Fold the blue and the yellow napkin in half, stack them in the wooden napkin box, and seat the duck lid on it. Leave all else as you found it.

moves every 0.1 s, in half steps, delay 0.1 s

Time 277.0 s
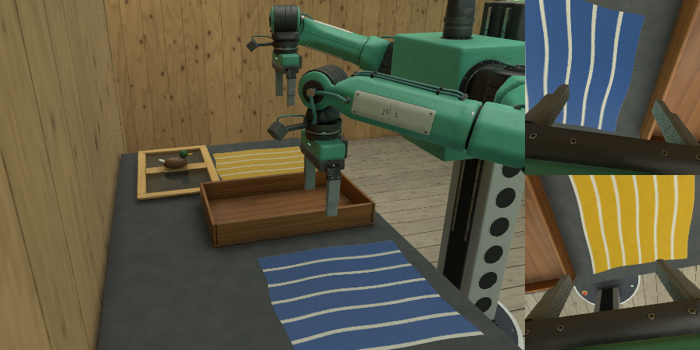C523 R516575563500600501476499597110e521531659 L528595441500600500476500597110e606553400

B497550508
B498542507
B498533506
B498523504
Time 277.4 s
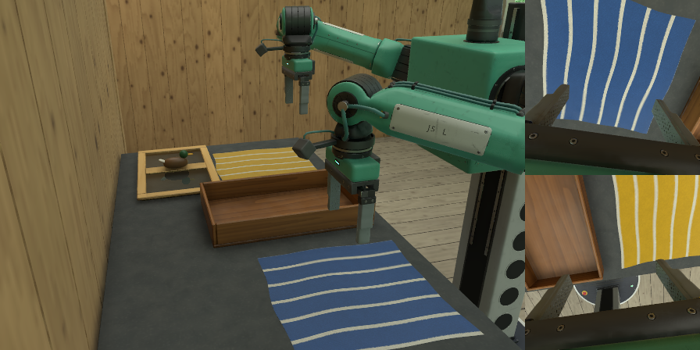C523 R522575541500600501474499596110e525531636 L536594419500600500474500597110e616553379

B499513502
hold
hold
hold
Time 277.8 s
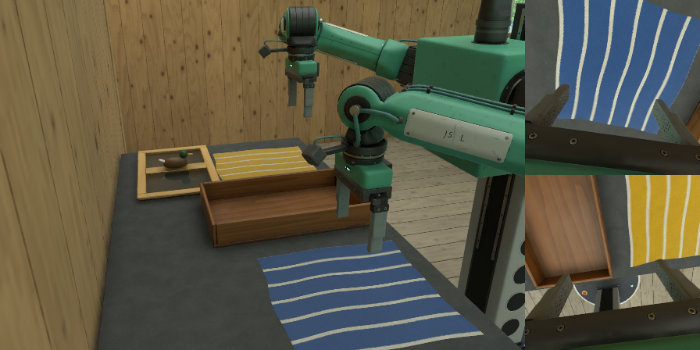C523 R523575536500600501473499596110e527531628 L538594415500600500473500596110e620553372

hold
hold
R503504490500506500460 L504500497500506500460
R505510478500514500460 L504502497500514500460
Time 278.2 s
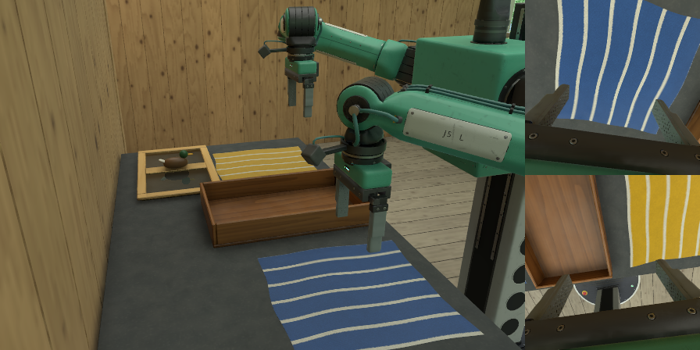C523 R523575536500600501474499596109e526531628 L538594415500600500474500596110e620553372

R506518460500524500460 L505508491500524500460
R508524445500532500474 L508512486500532500465
R511528435500536500500 L510512483500536500500
R513530432500538500500 L509512484500538500500
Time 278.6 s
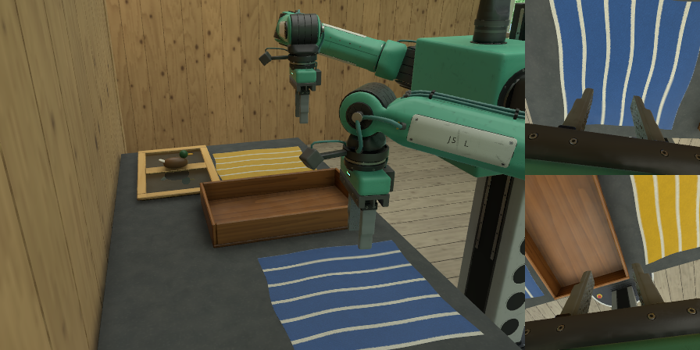C523 R524579527500600501492499600051e523531621 L539597412500600500492500600050e621554372

R512530433499538502500e483496431 L509512484500538500500
R510530432499538502500e485498432 L509512484500538500500
R510528432499538502500e487500433 L509512484500538500500
R512530433498538499500e489504430 L509512484500538500500
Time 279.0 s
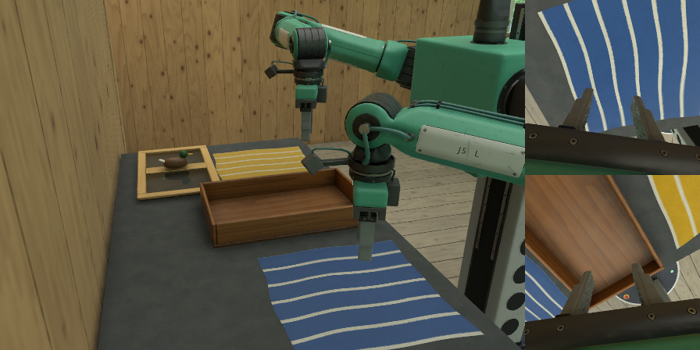C523 R526586512500600501520499598051e520530606 L541600408500600500520500598050e625555371

R509530434498540499500 L509510484499538502500
R509530434500540500500 L509508484499538502500
R510528432499538502500 L509508484500538500500
R512528433499538502500 L509508484500540500500
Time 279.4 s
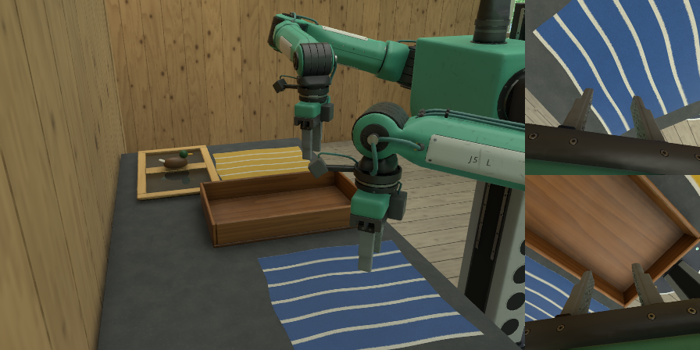C523 R528593497500600501547499588051e518531591 L543602405500600500546500589050e628556370

R512526433497538501500 L509506484500540500500
R510524432497538501500 L508504486500538500500
R509522434500538500500 L509502484500538500500
R509522434500538500500 L509502484500538500500
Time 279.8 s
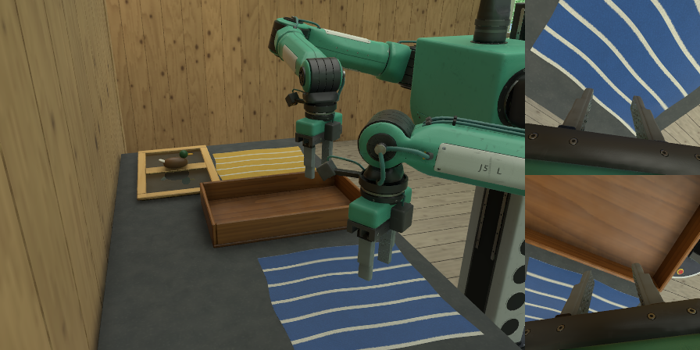C523 R530598483500600500569500572051e518533577 L544604401500600500569500572050e631557370

R512520433499538502500 L509502484500538500500e511496497
R512520433499538502500 L509504484500538500500
R510524432499538502500 L510508485499538502500
R509532434498538499500 L510518485500538500500
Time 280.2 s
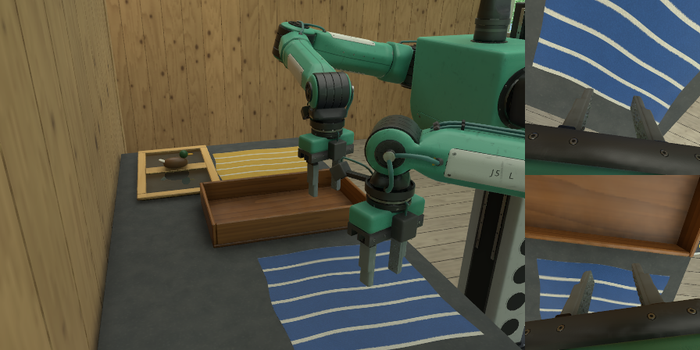C523 R533603468500600501586500550051e521534562 L546605397500600500586500550050e633557369

R510536437498538499500 L508526486500538500500
R509536443499534502500 L507530488500534500500
R506530456499526502500 L508526490499526502500
R507520472499516502500 L506518494499516502500
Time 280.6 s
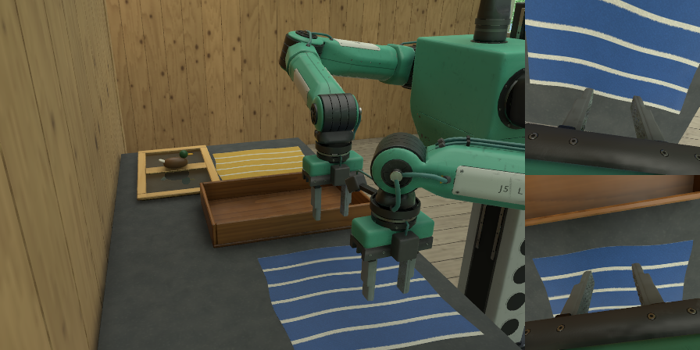C523 R534611455500600501596500526051e525539548 L547611394500600500596500526050e636558369

R504508489497508501500 L503508499500508500500
R502502497
L501498503
R501498503500500500500
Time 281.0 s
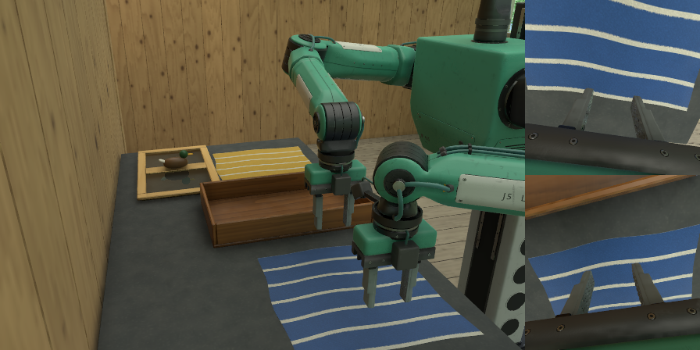C523 R535613452500600500598500521051e527541544 L548613393500600500598500521050e637559369

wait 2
R503496504 L503496504
R504494505 L503494504
L503494504
hold
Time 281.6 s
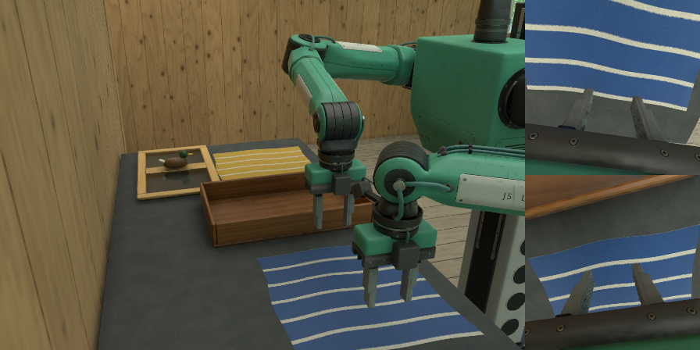C523 R535613452500600500598500521051e527541544 L548613393500600500598500521050e637559369

hold
R499516502 L502516501
R500538500 L503534499
R501558498500498500500e503530486 L504552497
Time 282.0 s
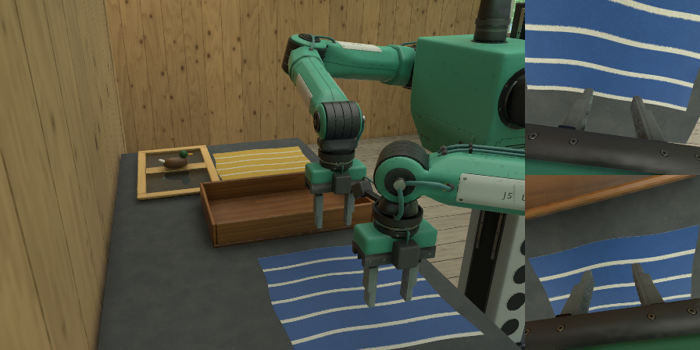C523 R535614452500600500598500521051e527541544 L548614393500600500598500521050e637559369

R500564496 L503558495500498500500e497512501
R501554498 L504550497e497508501
R500538500 L502534501e496502500
R501526503 L503526504e497508501
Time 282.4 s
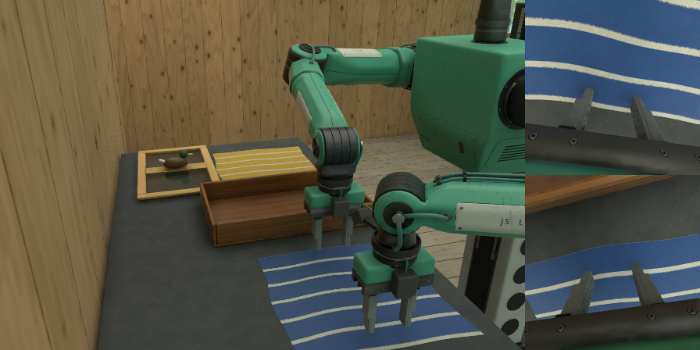C523 R535626451500600500598500522051e527547542 L548625392500600501598500522050e637562369

R501522503 L502522501e497510501
R501514503 L502514501
R503510504500500500487 L502512501500500500490
R501510503 L502512501500500500490
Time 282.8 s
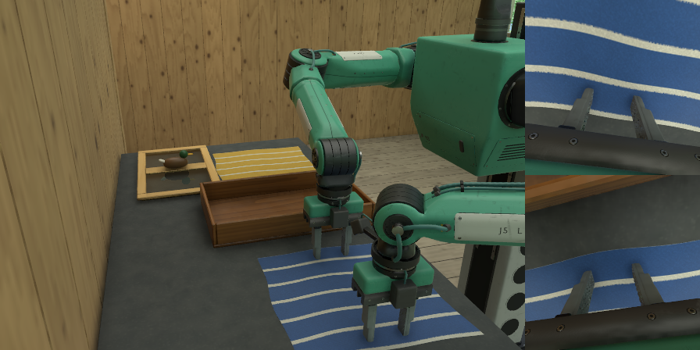C523 R535630451500600500598500522050e527550541 L548629392499600500598500522050e637562369

R501512503500500500490 L502514501500500500490
R502510501500500500490 L502512501501500498490
R501510503500498500490 L500512500501500498490
R499508502500498500490 L502510501500500500490
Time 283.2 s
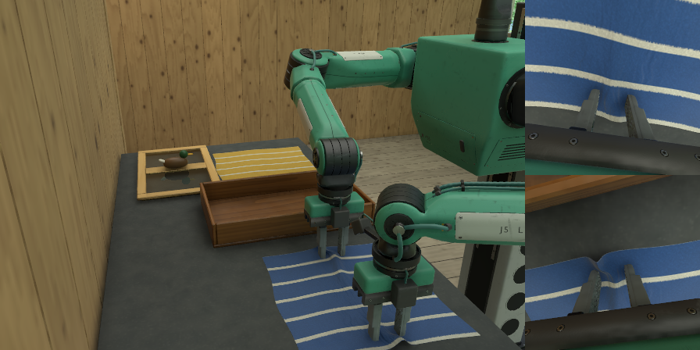C523 R535630452500600500598500522032e527550541 L548629392500600500598500522034e637563369

R499506502500500500490 L503510502500500500490
R499506502500500500490 L503508502501500498490
R501504503500500500490 L502506501501500498490
R501504503500500500493 L502506501500500500492
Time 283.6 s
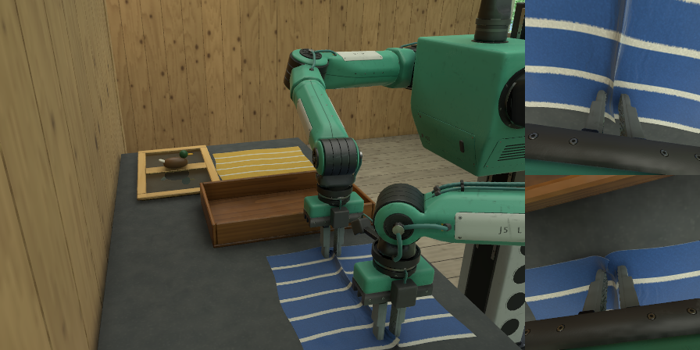C523 R535630452500600500598500522015e527550541 L548629392500600500598500522017e637563369

R502504501500500500494 L503506502500500500493
hold
hold
R502484501 L503484502
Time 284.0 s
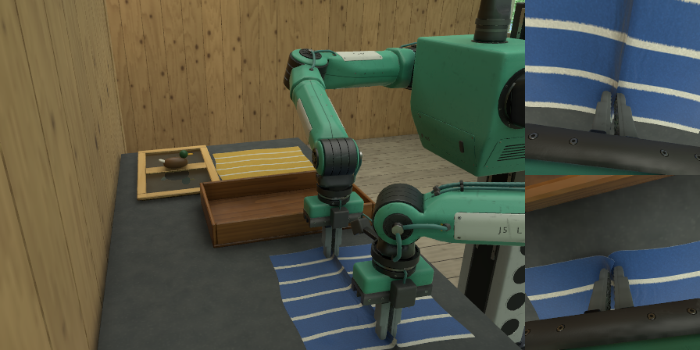C523 R535630451500600500598500522006e527550541 L548629392499600500598501522006e637563369

R502458501500500500490 L503458502
R503424504 L501424503500500500495
R504402505 L502402505500498500500
R496390507500496500500 L502388513500494500500
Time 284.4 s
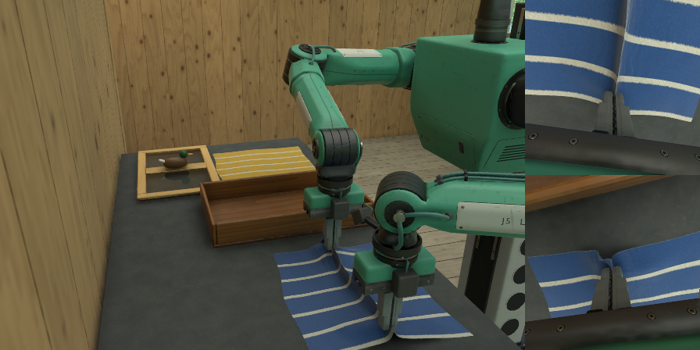C523 R535623451500600500597500522002e527546542 L548622392500600500598500522002e638561369

R484390512500488500500e501472503 L507390520500490500500e493472501
R469398522500478500500e498460524 L512398536500480500500
R457410531498470499500e496456528 L516408550500470500500
R449418534498464499500 L519418561498464499500
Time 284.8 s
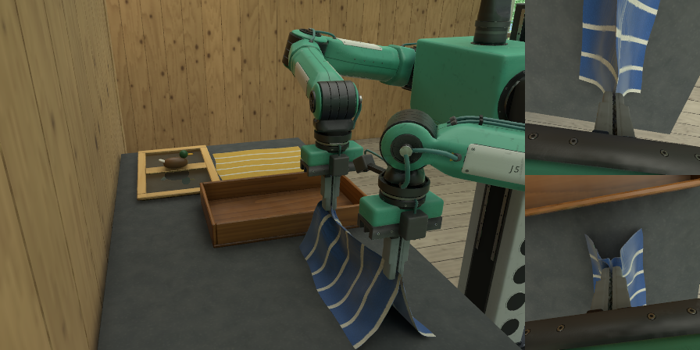C523 R531601453500600501595500530002e527536546 L549600396499600500595500530002e638555369

R449432534500462500500 L520430566499462497500
R449438531500462500500 L518438570501460498500
R450444527500462500500 L517444571501460498500
R452452524500462500500 L516452573500462500500
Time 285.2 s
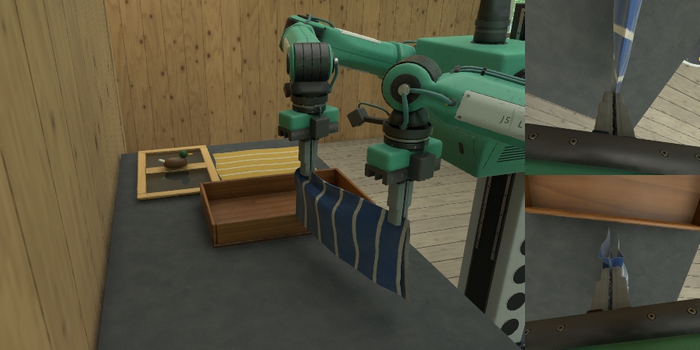C523 R520586459500600500584500554002e526529553 L553584409500600500584500554002e634551369

R455462523499460502500 L515462577500462500500
R456472521499460502500 L514474578500462500500
R457482520500462500500 L510480581500462500500
R460490519502462501500 L507490582500460500500
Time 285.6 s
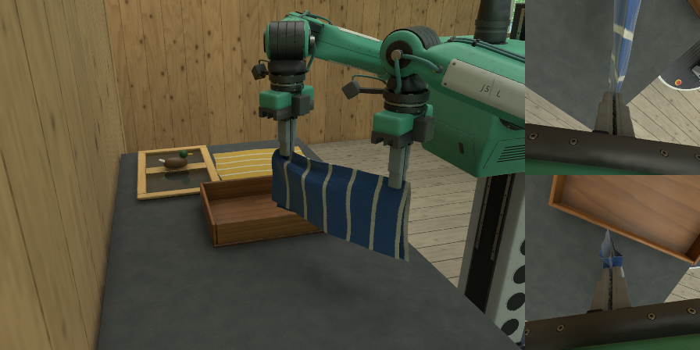C523 R510578464500600500565500576002e525528556 L556576424500600499566501575002e626547371

R463496518501462503500 L506496584501460498500
R466498516499462502500 L503498584503462499500e444478522
R467498514500462500500 L501498585502462501500
R470498513500462500500 L500498587500460500500
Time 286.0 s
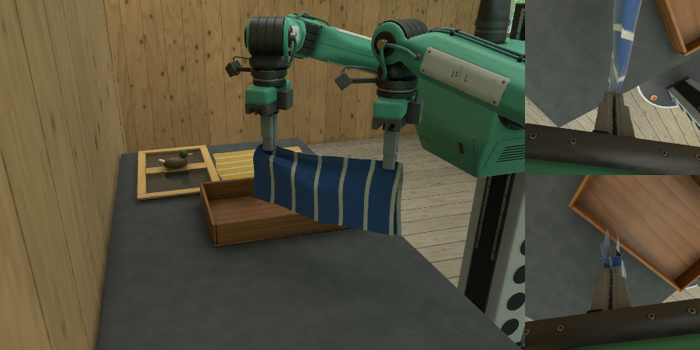C523 R502576467500600500542500591002e524530557 L556575441500600500542500591002e615543375

R473500512500462500500 L497498588500460500500
R475498511499462502500 L493498587500462500500
R478498511499460502500 L492498589500462500500
R481498510500460500500 L488498592500460500500e428470551
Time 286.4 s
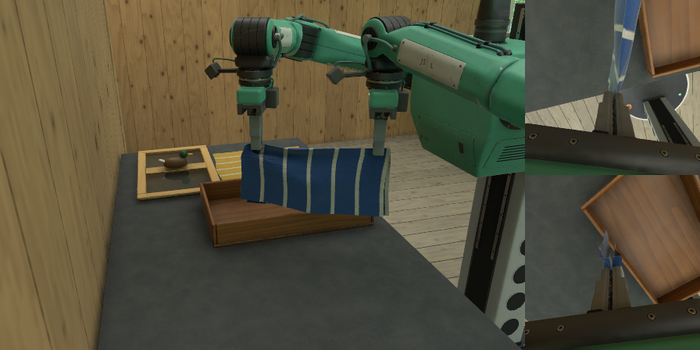C523 R496577469500600500516500599002e523531558 L555575459500600500516500599002e601538382

R483498509500462500500 L484498590500460500500e432466556
R488498509499464502500 L483498584502464501500e437476556
R492498510499468502500 L484498578502468501500e443482553
R495498509500474500500 L487498561500474500500
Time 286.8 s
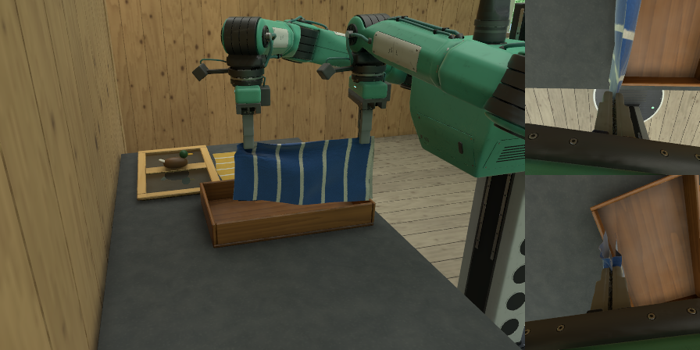C523 R492577470500600500488500599002e523532558 L551575477500600500488500599002e586532393

R497498505500482500500 L491498541500482500500
L496500520
hold
L502498501500498500500
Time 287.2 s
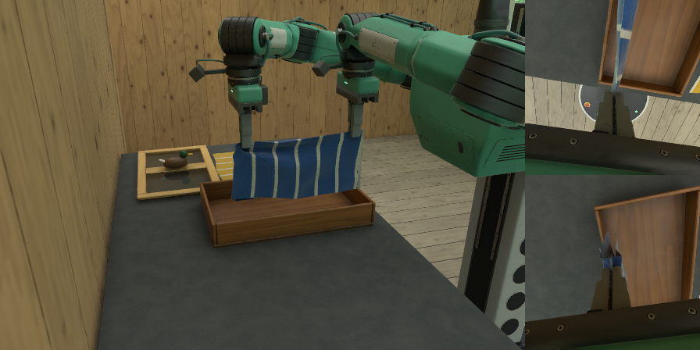C523 R491577471500600500475500597002e523533558 L549575486500600500475500597002e579529400

hold
hold
R503498504500498500500
hold
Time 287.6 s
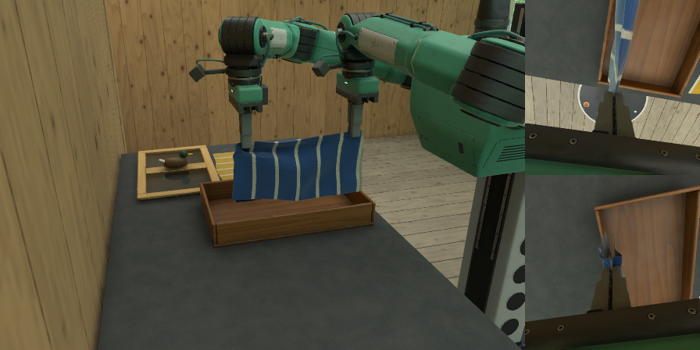C523 R491577471500600500475500597002e523533558 L549575486500600500474500597002e579529400

R501498503
hold
hold
R496506500 L494506499
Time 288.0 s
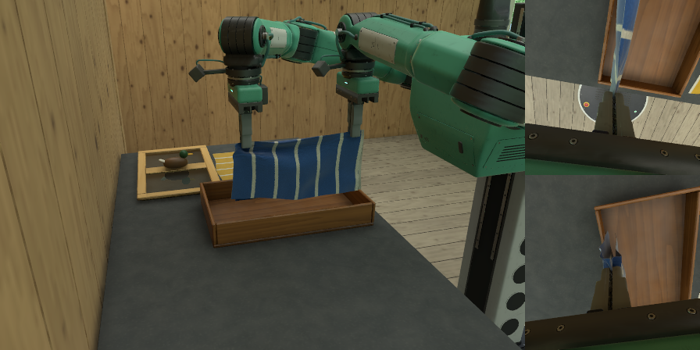C523 R491577471500600500474500597002e523533558 L549575486500600500474500597002e579529400

R483518497500502500500 L485518494500502500500
R481542496 L485542494
R489566499 L492566498
R497580510497500501500 L497580510497500501500
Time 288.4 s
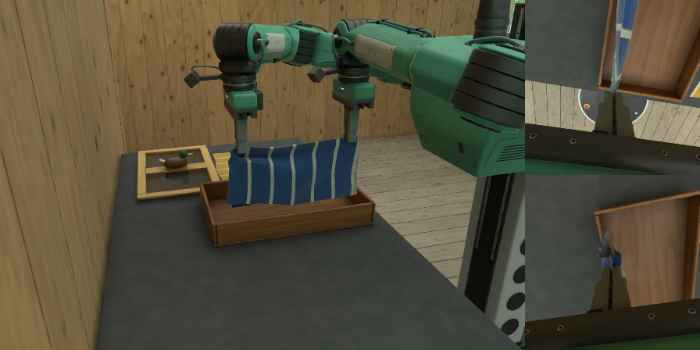C523 R488581470500600501475500597002e523535556 L546579485500600500475500597002e579532399

R496578523496500500500 L497578521496500500500
R492568539491500500500 L493568537494500499500
R490558547489500499500 L492558548489500499500e451514555
R489550553488500498500 L490552554488500498500
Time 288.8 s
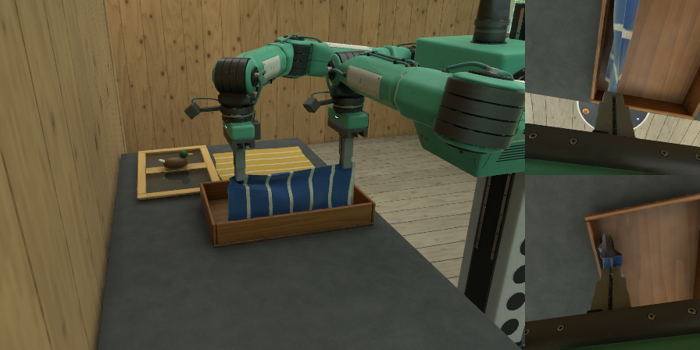C523 R487597474501600498475502597002e519544563 L545596488501600498475503597002e573540403

R488548555489500496500e485532567 L489548556489500499500
R488546555488500498500 L489548553490500497500
R489548553489500499500 L489548553489500499500
R489550553489500499500 L490550554489500499500
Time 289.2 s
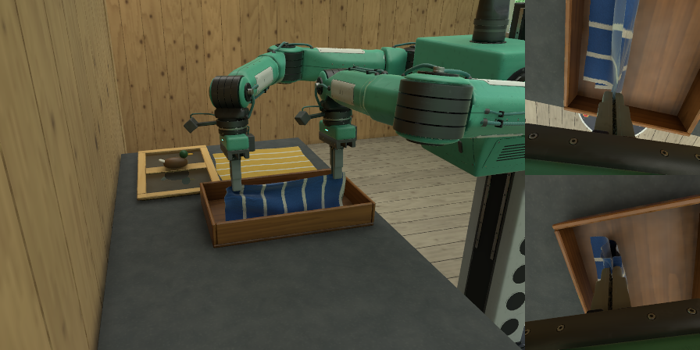C523 R484608485503599489475511596002e515550578 L542606500503599489475511596002e563542417

R489546553489500496500 L489546553489500499500
R489546553489500496500 L491548552489500496500
R489546553489500499500 L491548552489500496500
R490544547489500499500 L491542545489500499500
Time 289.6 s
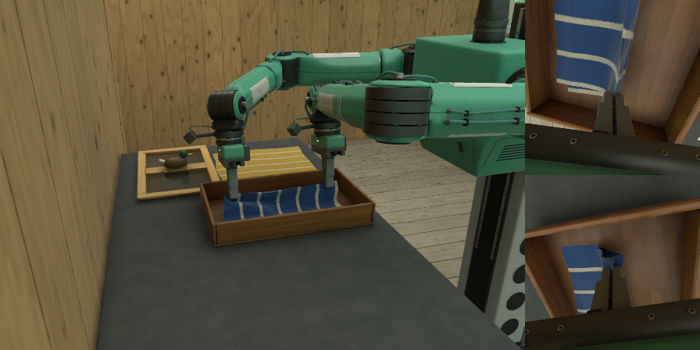C523 R481618496505598481476520595002e515558592 L539617511505598481475520595002e554547432

R490534538492500498500 L493534537493500501500
R494522527496500500500 L497522526496500500500
R498510515498500499514 L498510515498500499514
R499498511500500500500 L500500512
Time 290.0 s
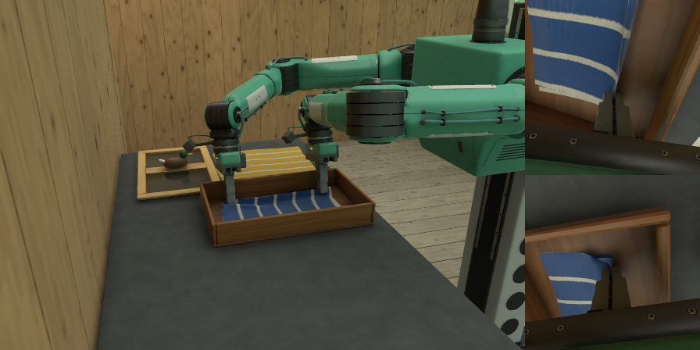C523 R479626504507597475476525594002e516563601 L537625519506597475476526593002e550551444

R498492512 L498492512
R500490512 L499490511502500501500
hold
hold
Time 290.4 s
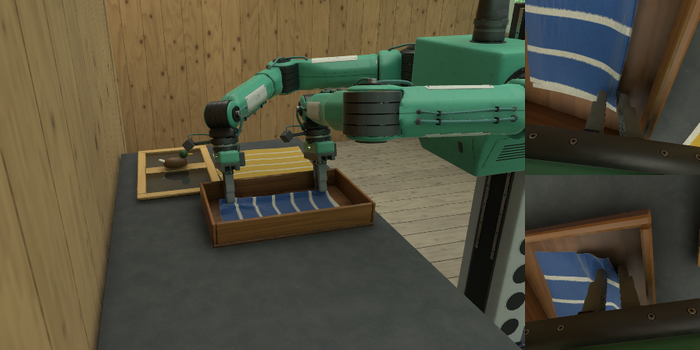C523 R478626507507597475476526594016e516563604 L536624522507597475476526593016e549552447

hold
hold
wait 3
R502498497
R503498495 L502500497
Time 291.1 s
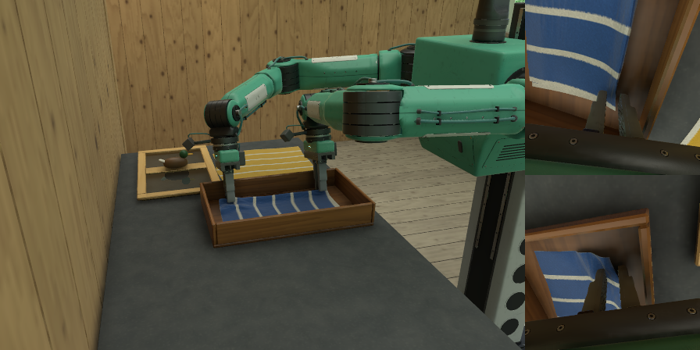C523 R478625507507597475476526594016e516563604 L536624522506597475476526594016e550552447

hold
hold
hold
R502480501503500502500 L503478499503500502500
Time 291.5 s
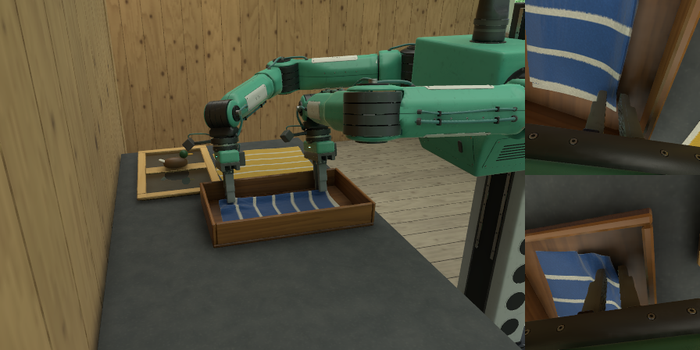C523 R478626506507597475476526594016e516563603 L536624521506597475476526594016e550552446

R502458501508500502500 L502456501508500502500e505476487
R503426504511502504500 L501428503512502502500e509464475
R502410513516504504534 L500412504516504504534e512462470
R498418540517516503500 L500420509516514504500e511470472
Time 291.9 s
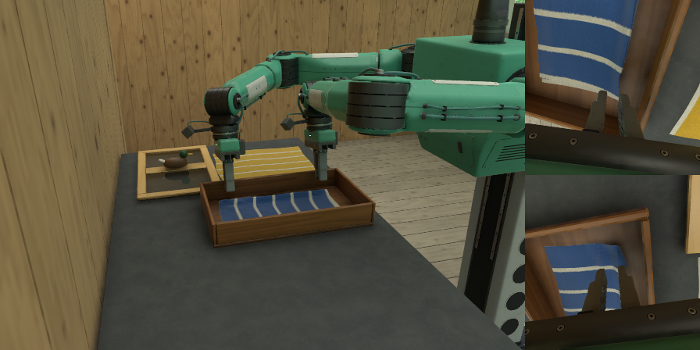C523 R478615508504598481476519595016e515558602 L536614522505598481476519595016e551547443

R496446569513528501500 L499446511512526502500e507482483
R493476590507534499500 L498476515507536499500
R494494597504538500500e518488574 L495494518504538500500
R497500597504540500500e521492573 L495502518503540499500
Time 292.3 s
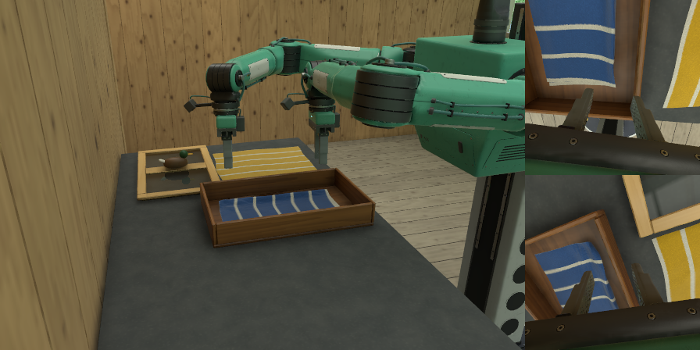C523 R477606522501599489495511599050e517550610 L536604525500599489496511599050e552542440

R499500596503540499500e524494573 L494502515503540499500
R503500593503538499500 L492502514503538499500
R505500594503538499500 L489502517504538500500
R508500593505538498500 L486500517504538500500
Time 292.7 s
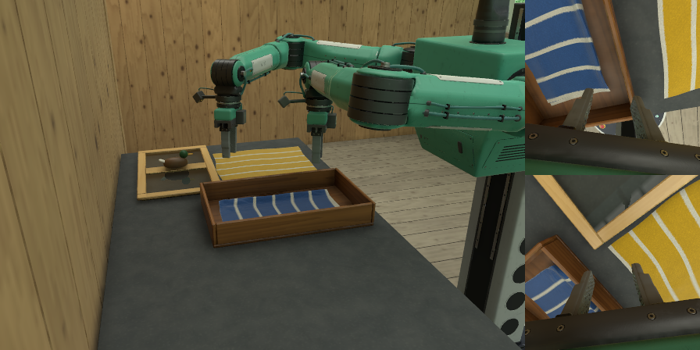C523 R476606542498600491524509597050e522548627 L533605528498600491523509597050e551544442

R510500593505538498500 L481498517503540499500
R514498590503538499500 L480498519503540499500
R517498592503540499500 L478500520503538499500
R521496590504540497500 L477500521503538499500
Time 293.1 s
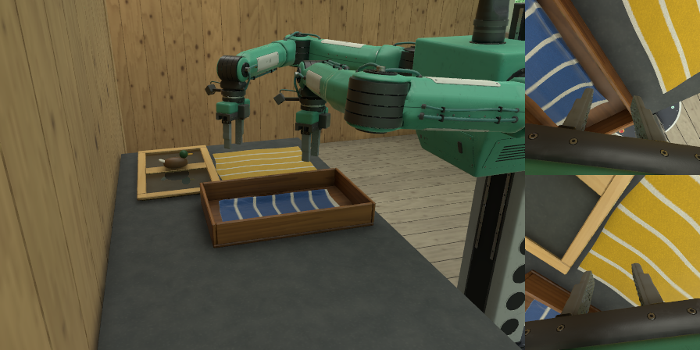C523 R478607562496600494550507586050e530549642 L529605532497600494550507586050e550546445

R522498588504538497500 L474498522504538497500e496502520
R522498583502538497500 L471498523504538497500e494502527
R525498583502538497500 L469498526503540499500
R529498580504538497500 L468500528503540499500
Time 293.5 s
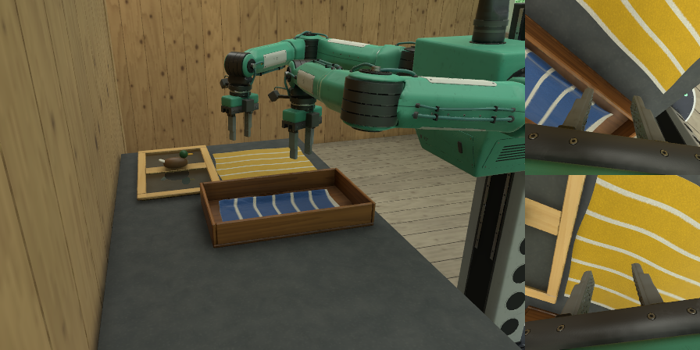C523 R482607580497600497572505569050e540550655 L523605537497600497572504569050e549547449

R531502579504538497500e551500549 L466504532503538499500
R532510578502540497500 L464510532501538498500
R533518573502540497500 L463516534501538498500
R533526569502538497500 L463526534502538497500
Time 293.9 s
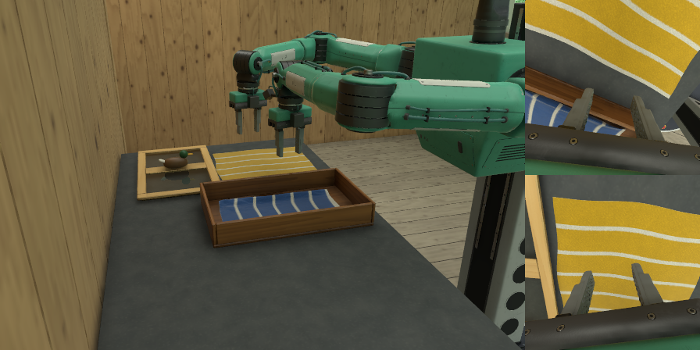C523 R488608597498600499589502546050e550550666 L515607544498600499589502546050e548549457

R530530560502534497500 L465532533503534499500
R525528546501526498500 L474528527503526499500
R517520530501516498500 L483520518502518501500
R510508515500508500500 L492510507500510500500
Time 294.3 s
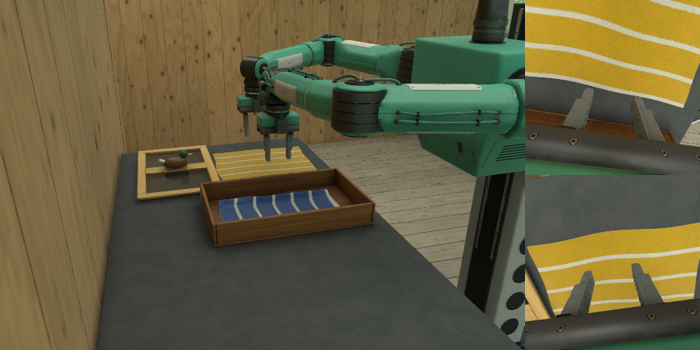C523 R493614609500600500597500525050e560553673 L508613551500600500597500526050e547555465

hold
hold
hold
hold
R503514499 L502514501
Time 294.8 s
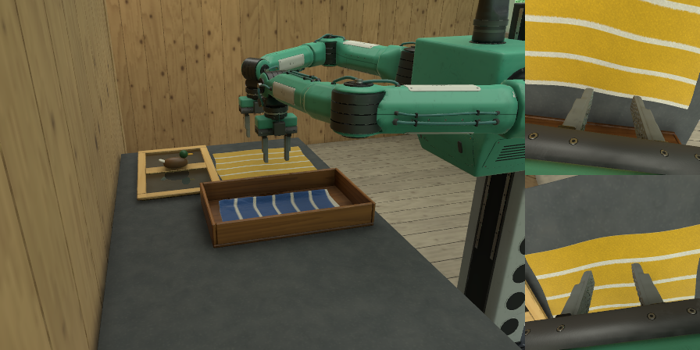C523 R494615610500600500597500523050e562554674 L507614551500600500597500523050e547556467

R503532502500502500500 L502530501
R503548506 L502548501500502500500e502524505
R503552506 L502554501e502526505
R504544505e497508498 L502546501
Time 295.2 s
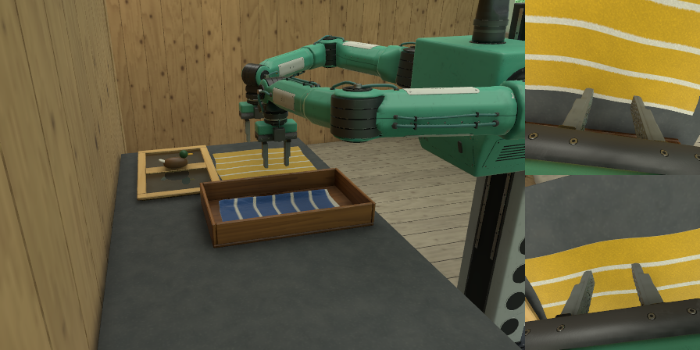C523 R494621611500600500598500522050e562555674 L507620552500600500597500522050e547559468

R503532502e495502497 L502532501
R501522498e491498495 L503522499
R504522497e493506496 L505524498
R501512498e493504496 L503514499
